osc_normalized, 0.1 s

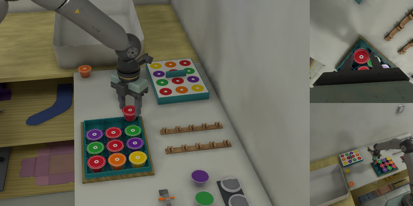R 563 77 76, 0 1 -100, 71 -71 0, 51. Camera 471 -909 843, 14 79 -60, 99 -17 1

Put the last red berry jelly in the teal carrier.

[-0.002, -0.005, -0.061, 0.000, 0.000, 0.000, 0.09]
